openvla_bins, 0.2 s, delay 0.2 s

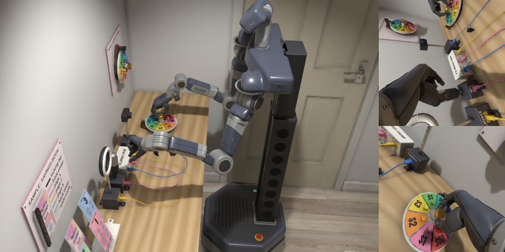R -157 -58 2139, 0 79 62, -100 5 -8, 24, tips 15 28 124, 24 67 125, 6 68 125, -10 41 57, -22 41 52. L -256 136 1698, -64 67 38, 19 61 -77, 8, tips 15 -30 124, 15 -63 126, 7 -44 74, -10 -40 66, -22 -40 59. Base. Camera 2148, 1 -79 -62

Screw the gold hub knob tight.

127 128 128 127 192 179 26 128 128 128 128 128 128 128 127 128 128 128 128 128 128 128 128 128 128 128 128 128 21 128 128 128 128 128 128 128 128 128 128 128 128 128 128 128 128 128 128
